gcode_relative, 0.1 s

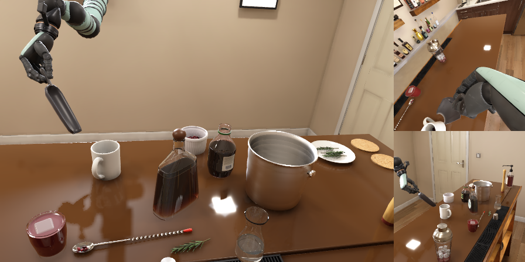R 546 -611 266, 75 -9 -66, -47 -77 -43, 2, tips 15 37 124, 21 54 125, 5 54 125, -12 43 56, -28 40 51. Base. Camera 1355 -1018 537, -49 74 -46, 81 58 6

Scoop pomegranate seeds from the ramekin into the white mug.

G91 G1 X0.0 Y0.0 Z0.0 A0.0 B0.0 C0.0 S0.0
M100 (base) 0.0 -0.7 0.3
